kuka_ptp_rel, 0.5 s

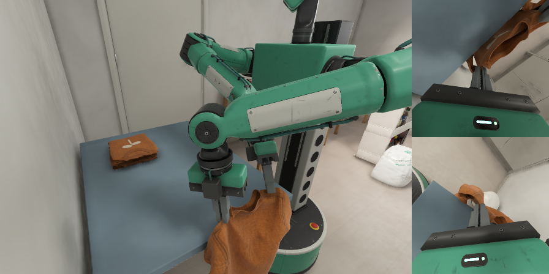R joints 103 -12 -109 83 100 -43 132, 489 303 87, 8 46 -88, 60 69 41, 3. L joints 109 40 -122 87 -79 80 -100, 645 311 84, -6 16 -99, -60 78 16, 3. Torso joints 533. Base. Camera 845 564 433, -47 -76 -44, -85 52 0

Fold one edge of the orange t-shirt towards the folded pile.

R: PTP_REL {A1 -0.20, A2 5.50, A3 -3.52, A4 7.96, A5 -4.96, A6 2.27, A7 2.19}
R: GRIP(3.1)
L: PTP_REL {A1 -2.95, A2 -6.32, A3 -0.21, A4 -0.37, A5 -0.58, A6 -2.24, A7 4.54}
L: GRIP(3.2)
SET_torso({t1 0.9})
